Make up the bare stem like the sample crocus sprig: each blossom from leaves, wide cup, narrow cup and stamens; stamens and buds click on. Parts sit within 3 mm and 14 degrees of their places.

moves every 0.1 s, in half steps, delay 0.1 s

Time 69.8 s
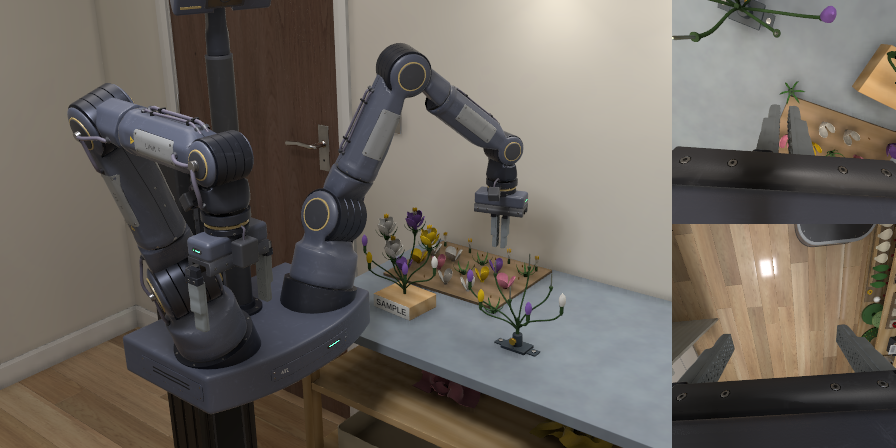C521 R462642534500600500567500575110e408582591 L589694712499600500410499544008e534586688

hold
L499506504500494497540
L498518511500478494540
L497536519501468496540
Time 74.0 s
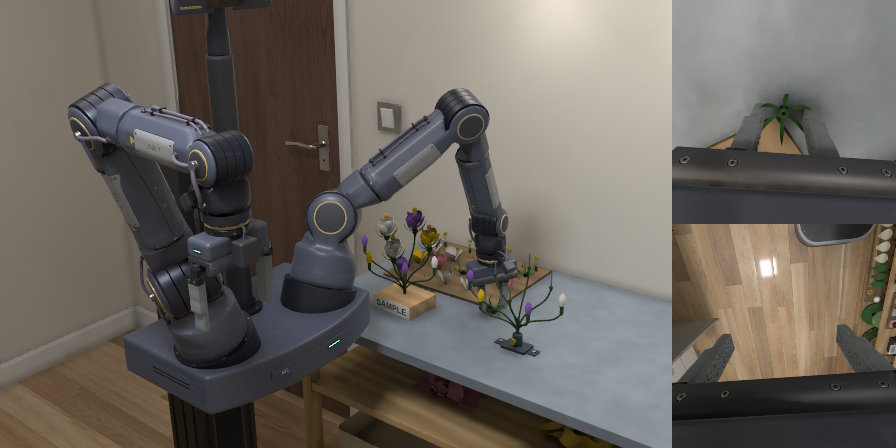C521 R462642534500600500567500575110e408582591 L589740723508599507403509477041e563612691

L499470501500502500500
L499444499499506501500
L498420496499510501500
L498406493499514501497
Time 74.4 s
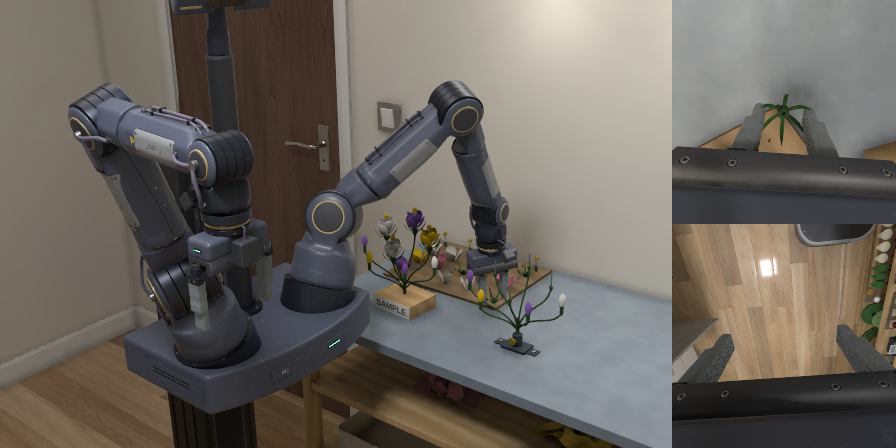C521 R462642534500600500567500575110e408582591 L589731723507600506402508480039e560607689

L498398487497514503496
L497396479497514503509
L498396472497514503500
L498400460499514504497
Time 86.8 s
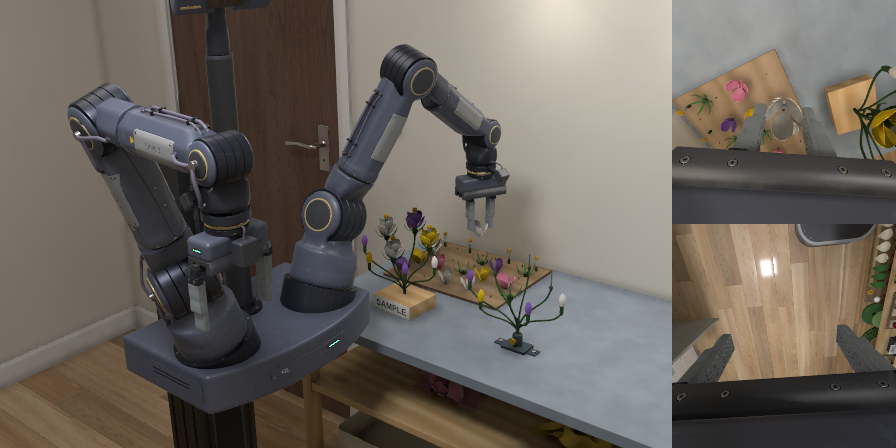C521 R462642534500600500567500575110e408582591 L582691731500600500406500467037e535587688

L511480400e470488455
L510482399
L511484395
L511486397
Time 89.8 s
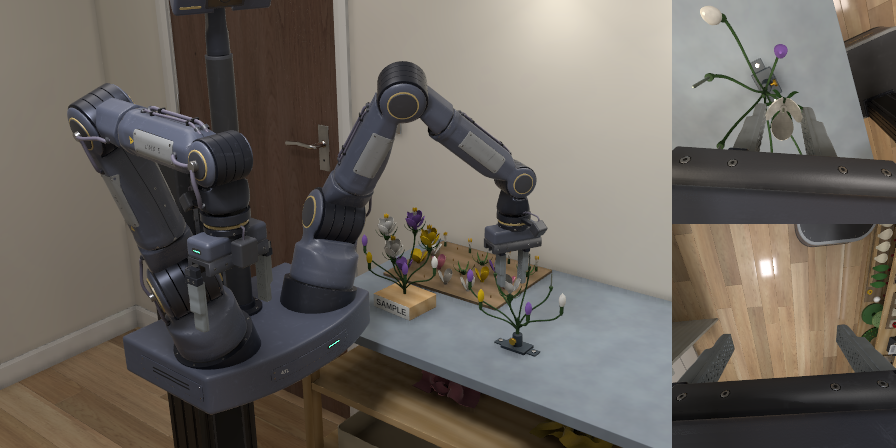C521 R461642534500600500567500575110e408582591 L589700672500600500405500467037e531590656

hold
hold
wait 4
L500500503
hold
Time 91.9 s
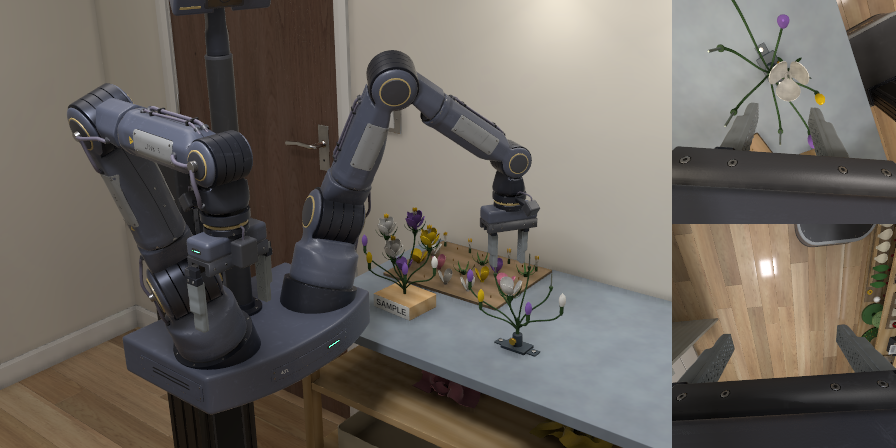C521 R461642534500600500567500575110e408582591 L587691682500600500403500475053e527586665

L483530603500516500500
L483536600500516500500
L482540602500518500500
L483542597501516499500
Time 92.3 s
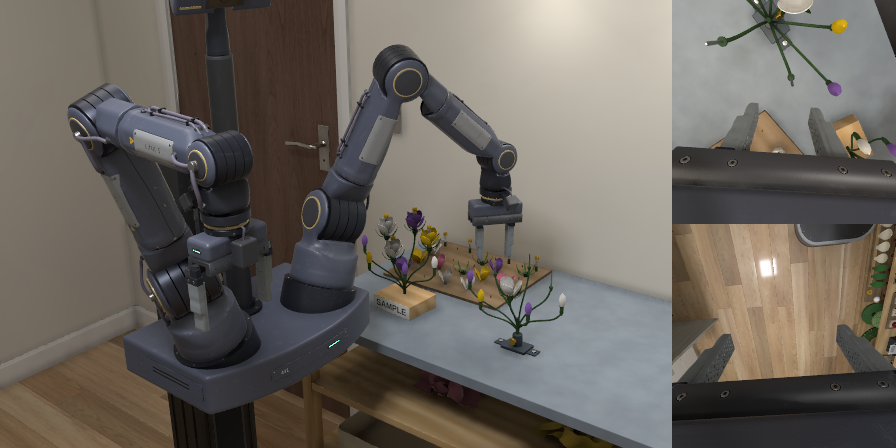C521 R462642534500600500567500575110e408582591 L584697704500600499401500488053e532586678

L484544596501516499500
L484548596500516500500
L483552597500518500500
L483552592500516500500
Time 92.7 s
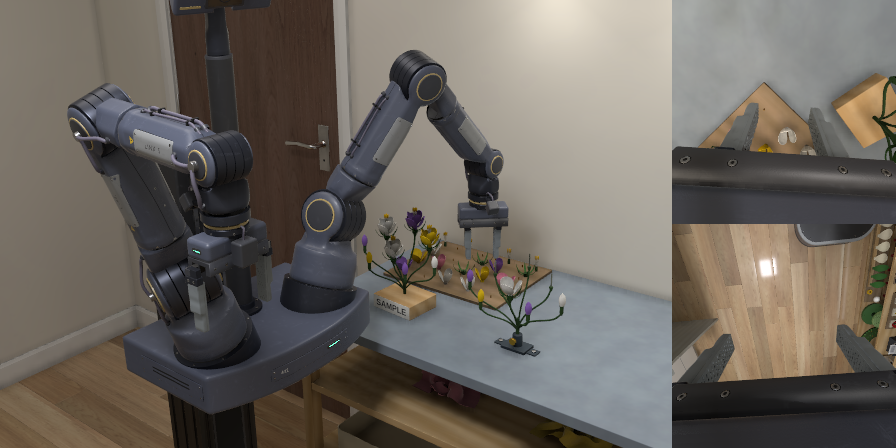C521 R462642534500600500567500575110e408582591 L581707725500600500400500501053e543592689

L483552592501516499500
L485554583501516499500
L487552569500516500500
L490544542500510500500
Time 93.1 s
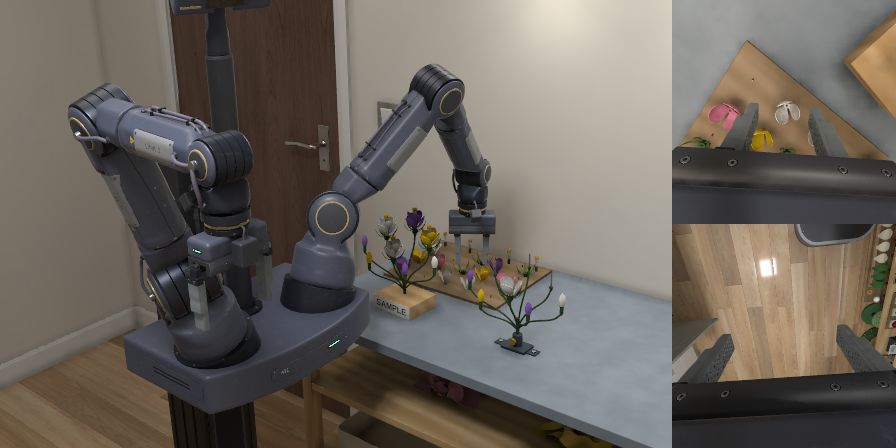C521 R462642534500600500567500575110e408582591 L578720745500600500401500514053e553602700

L494532516
L497516503
hold
L497500500
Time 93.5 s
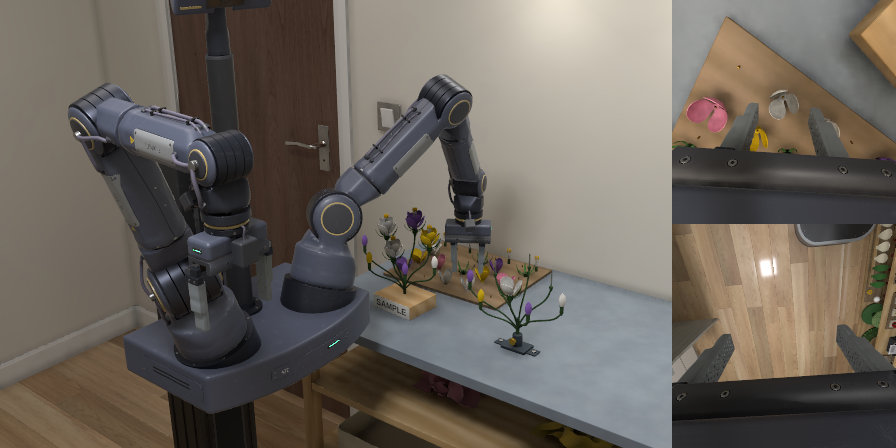C521 R462642534500600500567500575110e408582591 L577727750500600499402500518053e557608706

hold
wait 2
L499518501500502500492
L499536501
L500536500
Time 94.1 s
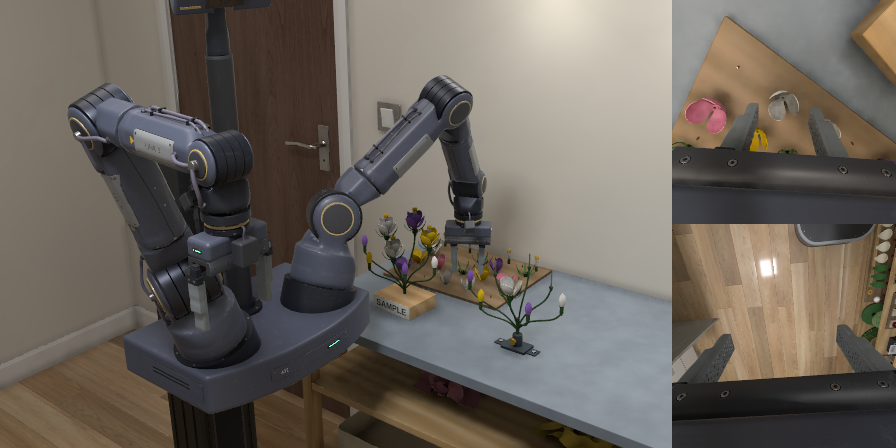C521 R462642534500600500567500575110e408582591 L577729750500600499402500519053e558609706

L499524499
L497512500
hold
hold
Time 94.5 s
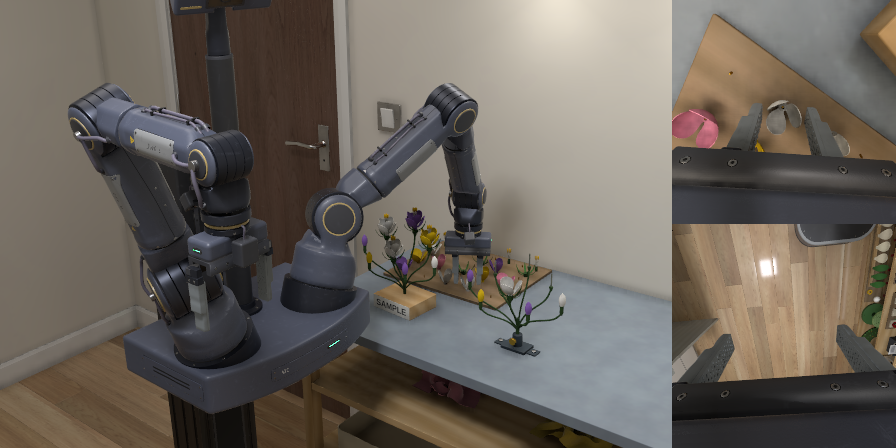C521 R462642534500600500567500575110e408582591 L577735750500600499402500519045e560613708

hold
L499498499501500499497
L499498499501500499496
hold
L499500501500500500497
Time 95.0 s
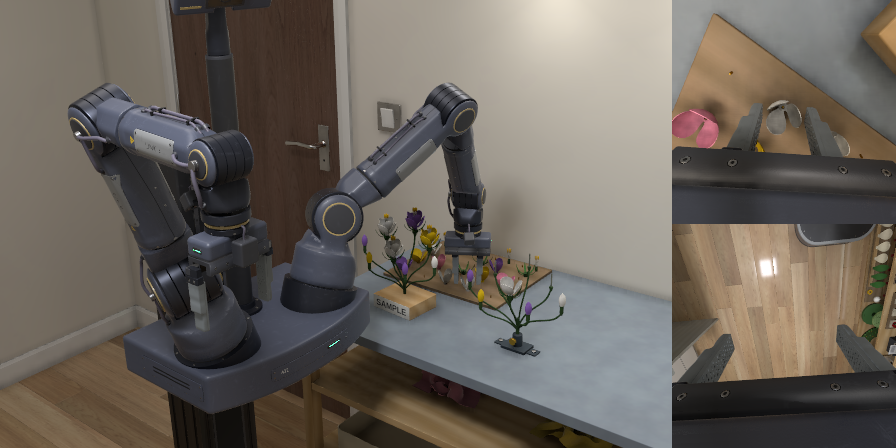C521 R462642534500600500567500575110e408582591 L577735750500600500402500519041e560612708

hold
L497498500500500500497
hold
L497498500500500500497
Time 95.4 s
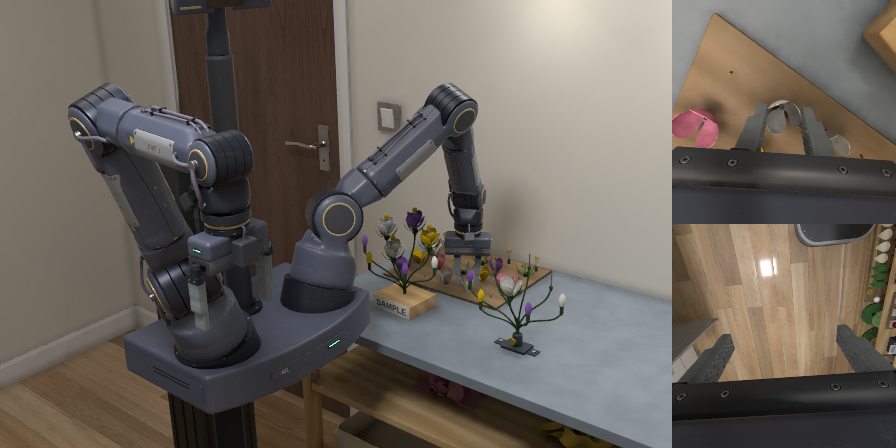C521 R462642534500600500567500575110e408582591 L577735750500600500402500519035e560613708

hold
hold
L500492500
L500478500500500500497
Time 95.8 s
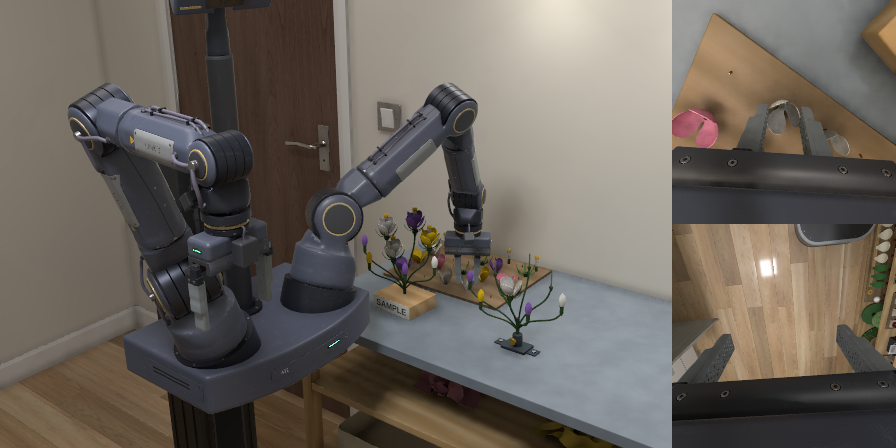C521 R462642534500600500567500575110e408582591 L577735750500600500402500519033e560613708

L498458493500500500496
L499436480
L498424463
L498422442
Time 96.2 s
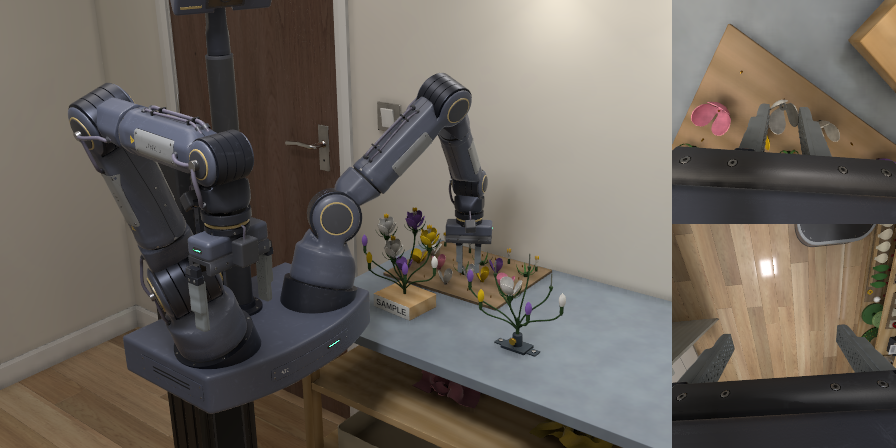C521 R462642534500600500567500575110e408582591 L577724747500600500402500519030e556606704

L497426428
L497430419500500500497e435442453
L495436415500500500496e433448462
L495440410499500501509e425452473
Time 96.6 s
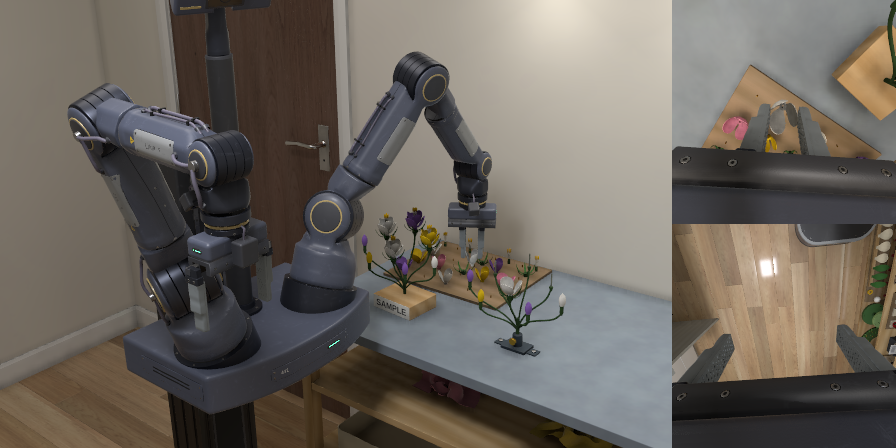C521 R462642534500600500567500575110e408582591 L577708731500600500402500519026e543593694

L494444407499500501497
L494450407e418466521
L497460422e432478541
L499482465499500499497
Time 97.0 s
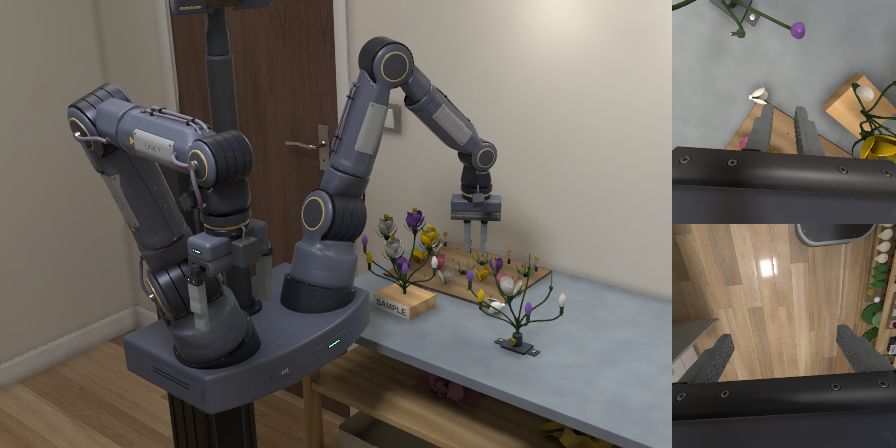C521 R461642534500600500567500575110e408582591 L576697711500600500402500519022e525583693

hold
L500500500500500500497
hold
L499498499500500500497
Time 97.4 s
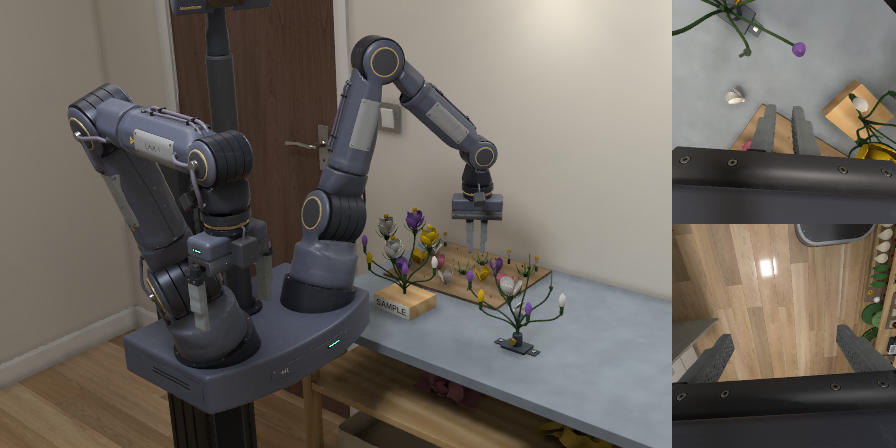C521 R462642534500600500567500575110e408582591 L576696709500600500402500519016e521582697

hold
L499498501500500500497
hold
L499500501500500500497
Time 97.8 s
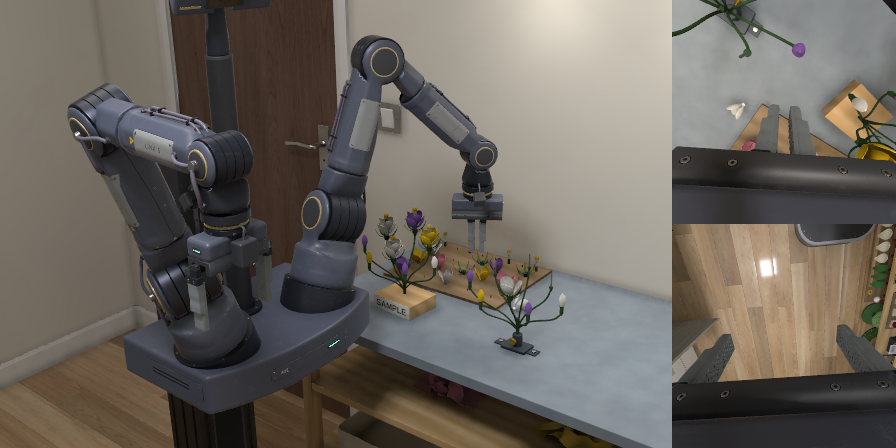C521 R462642534500600500567500575110e408582591 L576696709500600500402500519010e521582697

hold
L499498499500500500497
hold
hold
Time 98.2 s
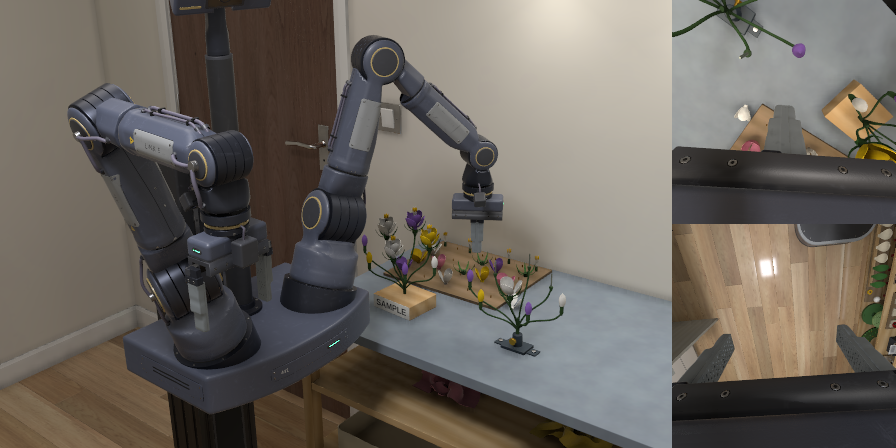C521 R462642534500600500567500575110e408582591 L576696708500600500402500519000e521582696

L499500501
hold
hold
hold
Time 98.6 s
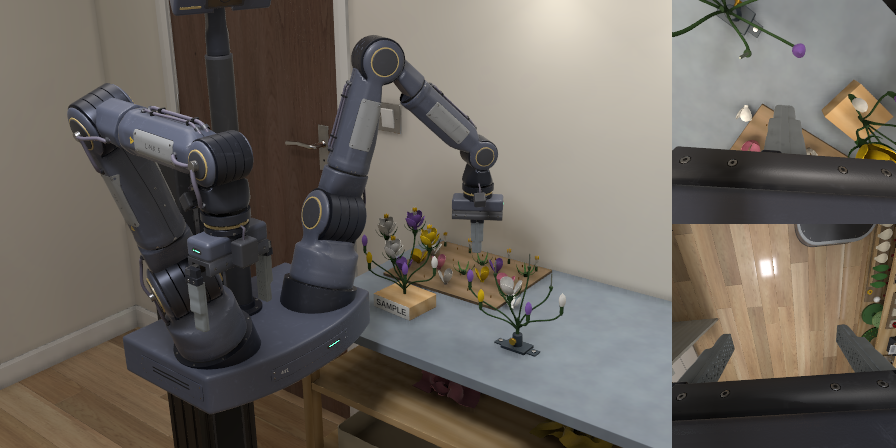C521 R462642534500600500567500575110e408582591 L576696708500600500402500519000e521582696

hold
hold
hold
hold
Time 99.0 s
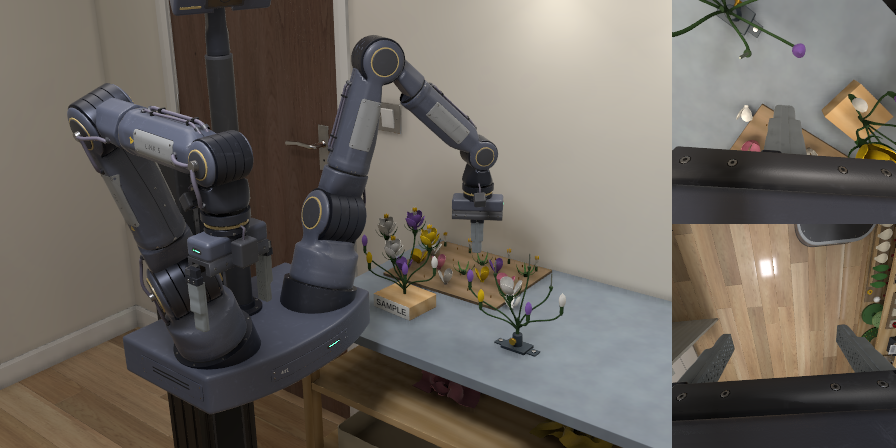C521 R462642534500600500567500575110e408582591 L576696708500600500402500519000e521582696

L505498507500500500540
L512500513499500501540
L524516524496496507540
L537534533491494513539
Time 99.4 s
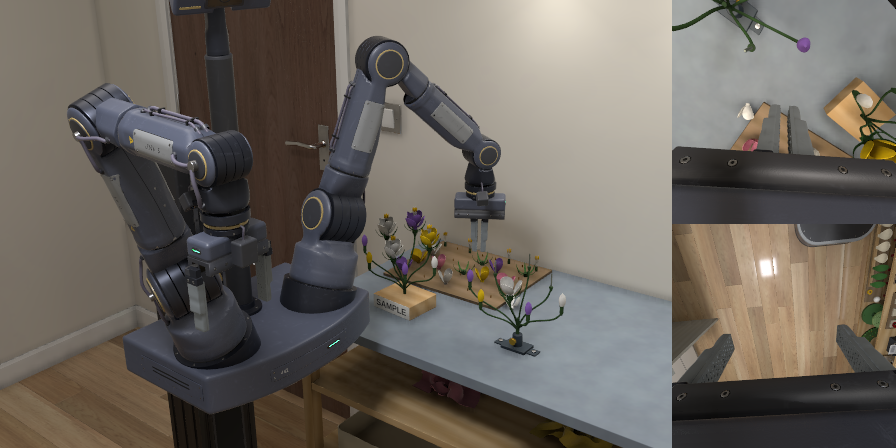C521 R461642534500600500567500575110e408582591 L578696710499600499402499518015e523583695

L549550541487492518500
L554558548486492519500
L554562551487492521500
L554562551488492519500
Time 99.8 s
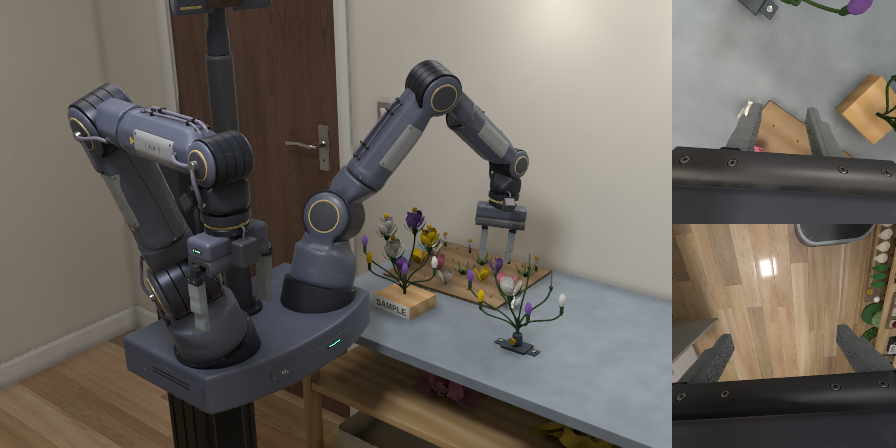C521 R462642534500600500567500575110e408582591 L589708719485598490402486513047e549596688

L553562549490492518500
L553560549488492519500
L548558542488492519500
L538556536490492518500
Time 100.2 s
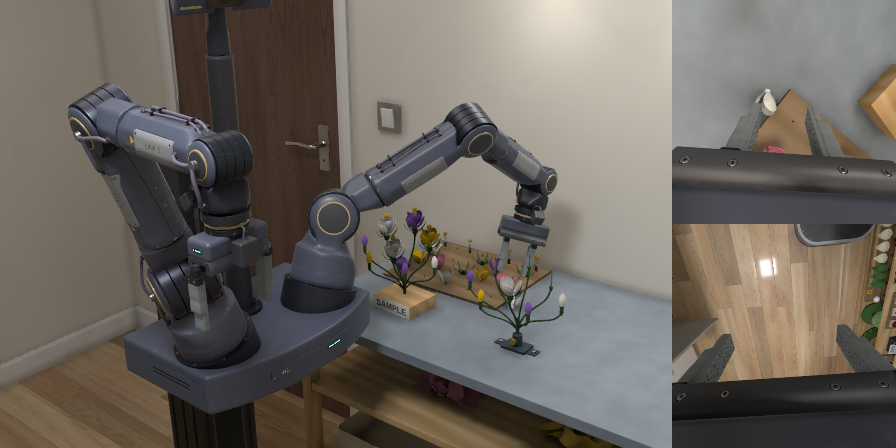C521 R462642534500600500567500575110e408582591 L601721730470593480405472510047e569621695

L520542520494496510500
L506526508
L500510500501500499500
hold
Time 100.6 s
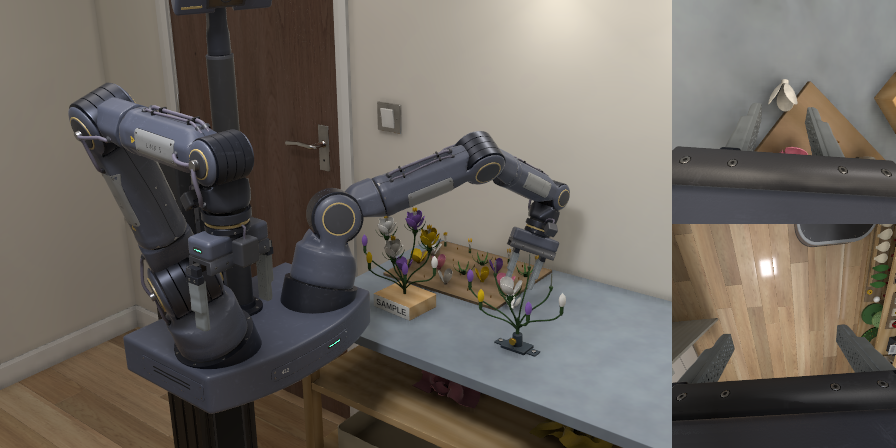C521 R462642534500600500567500575110e408582591 L605730733464590475407465509047e574638703

hold
hold
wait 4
L497500497
L496502496
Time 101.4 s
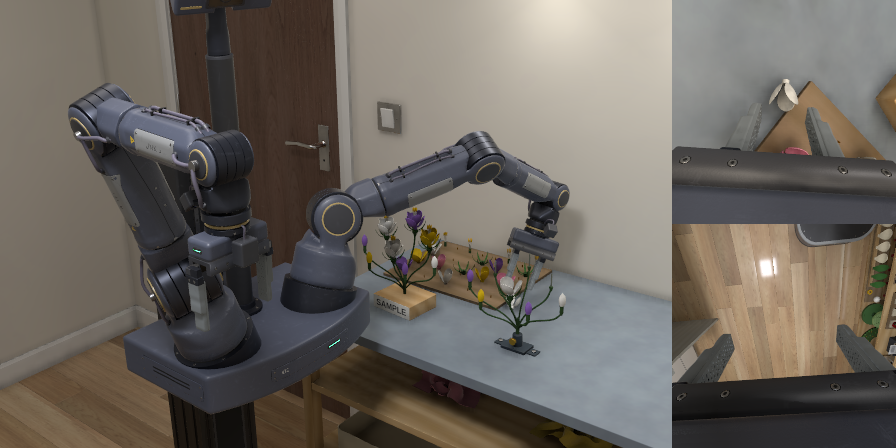C521 R462642534500600500567500575110e408582591 L605730733465590475406466508047e575638703

L494508495
L491514495
L490520494
L488522492
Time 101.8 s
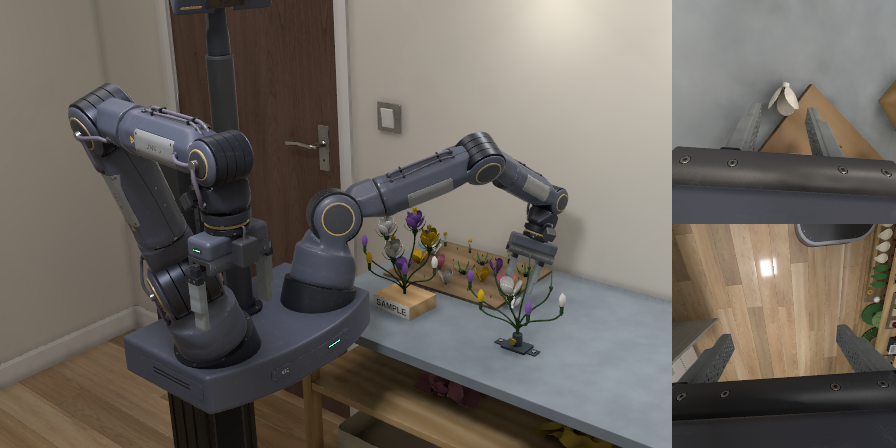C521 R462642534500600500567500575110e408582591 L604733732465590475406466508047e575639703

L490520494
L491516495
L491512498
L493508496
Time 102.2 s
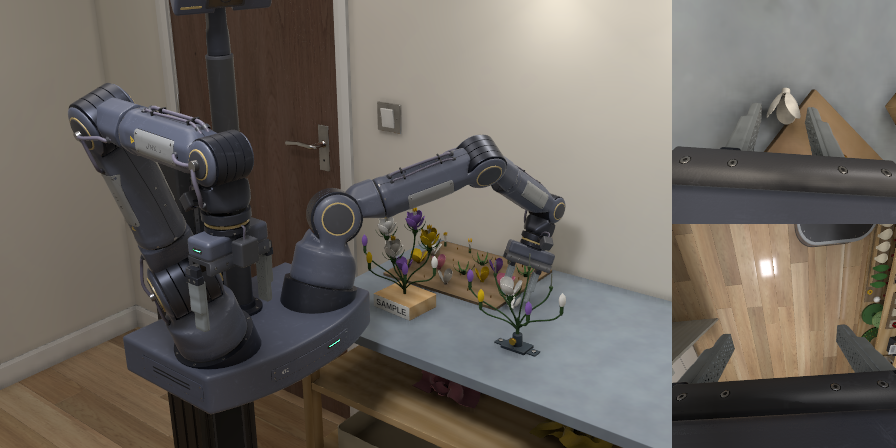C521 R462642534500600500567500575110e408582591 L602738731465590475406466508047e575640702

L496504499
hold
L497498500
hold
L499498499500500500497
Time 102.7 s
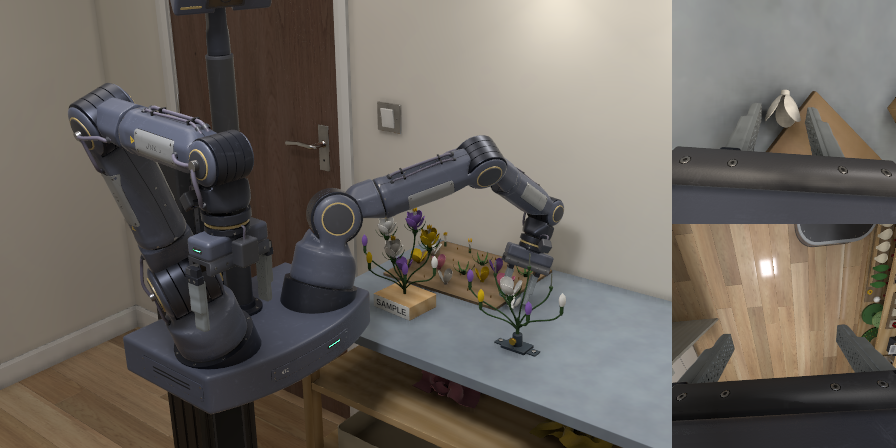C521 R462642534500600500567500575110e408582591 L602739731465590475406466508047e575640702

hold
hold
hold
L499498501500500500497
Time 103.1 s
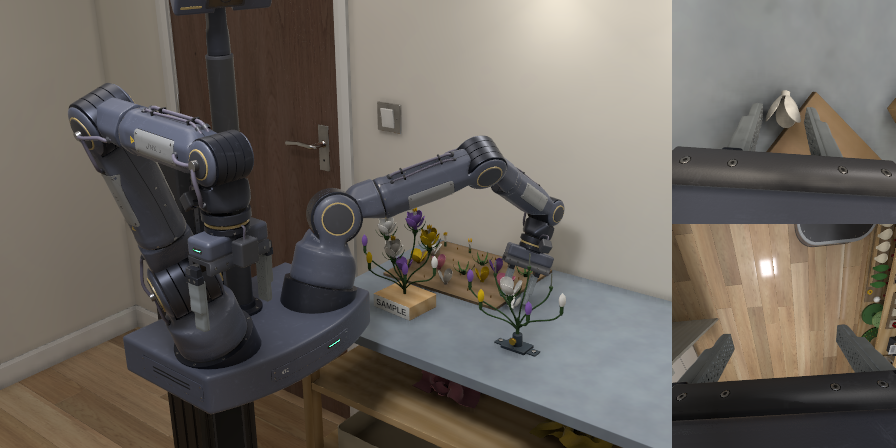C521 R462642534500600500567500575110e408582591 L602739730465590475406466508044e575641702

hold
L497498500500500500497
hold
L497498500501500499497
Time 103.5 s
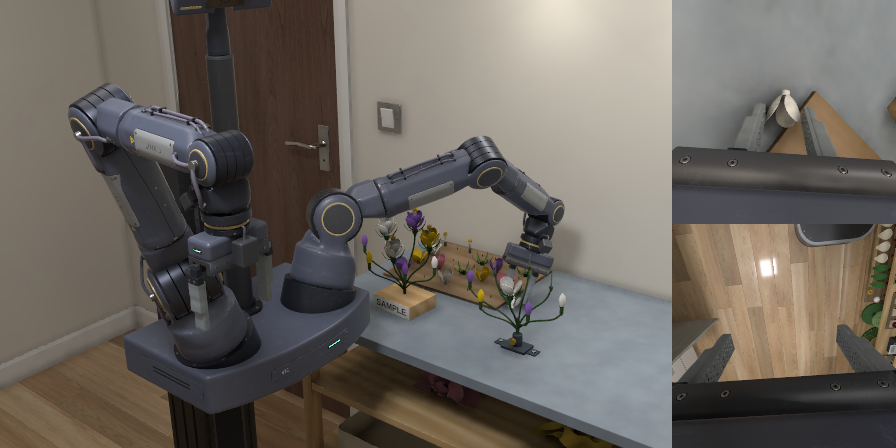C521 R462642534500600500567500575110e408582591 L602739731464590475407465508038e575641702

hold
L497498500500500500497
hold
hold
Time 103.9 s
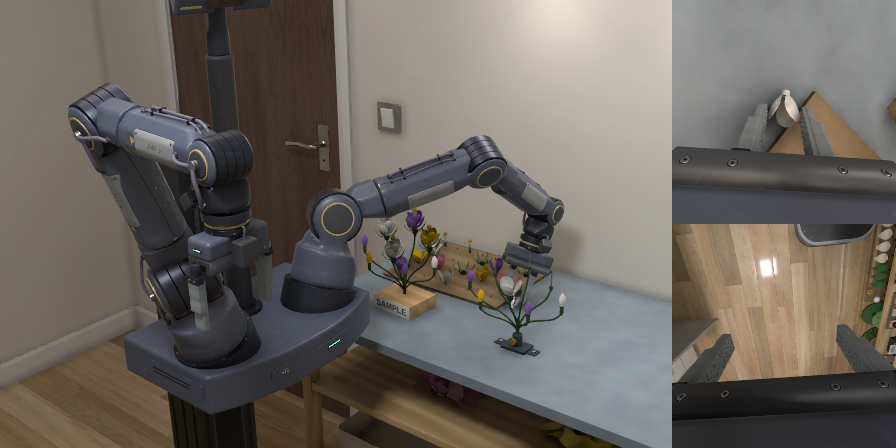C521 R462642534500600500567500575110e408582591 L602739731465590476406466508034e575640702

L499498499500500500497
hold
hold
L499498501499500499497
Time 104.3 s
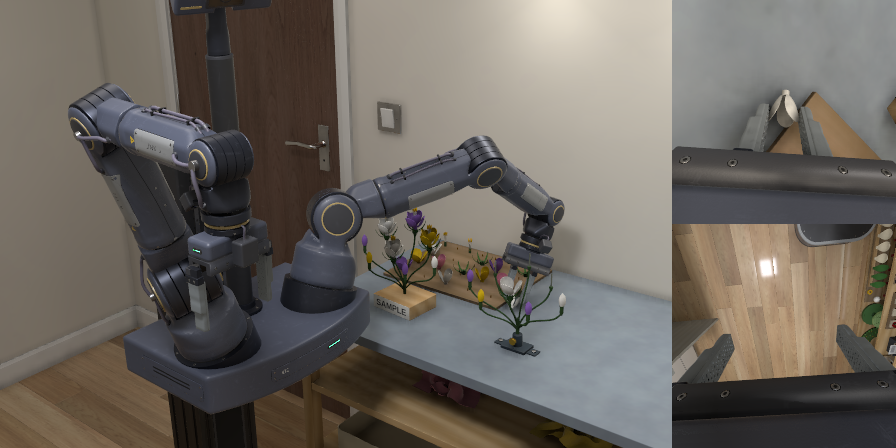C521 R462642534500600500567500575110e408582591 L602739730464590476407465508031e575640701

hold
hold
L499496499500500500497
L497494500501498501500
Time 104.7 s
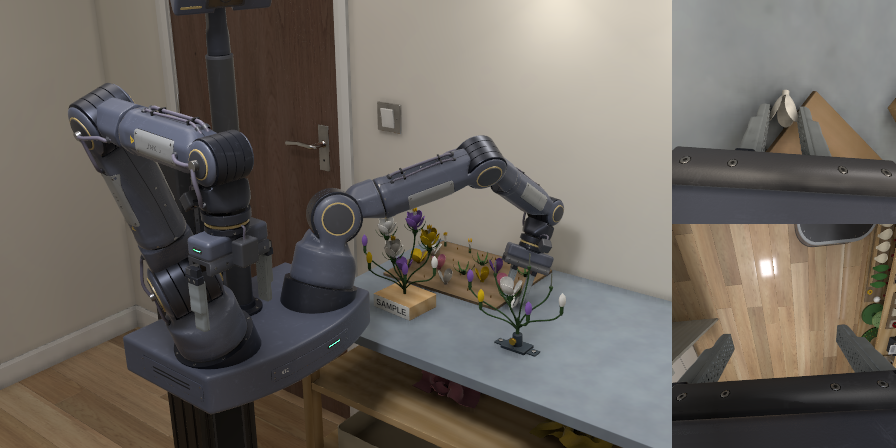C521 R462642534500600500567500575110e408582591 L602739731465590475406466508029e575641702

L496490502510490506500
L496488502519480512500
L496484502524476516497
L495480503524476516500e508508473
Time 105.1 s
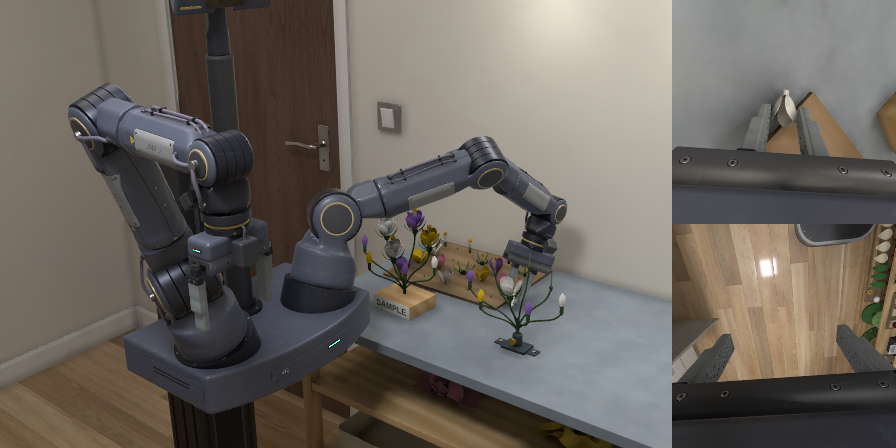C521 R462642534500600500567500575110e408582591 L602737731461590480409460495028e576640699

L493478505525476514500e505504473
L493474505525474514500e503500476
L489470506523476513500e503498479
L484470509525476511500
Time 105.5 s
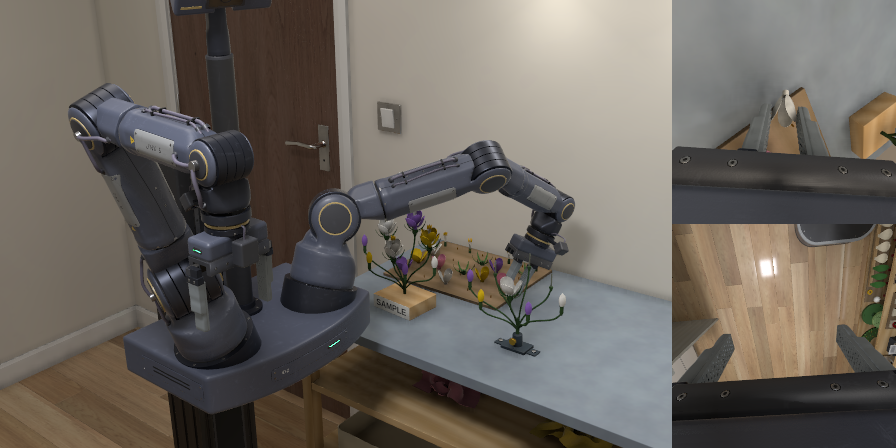C521 R462642534500600500567500575110e408582591 L601732732454588489417453470026e577641694

L477472514526476513500
L473472516526476513500
L468480517526478510500
L466486520527478508500
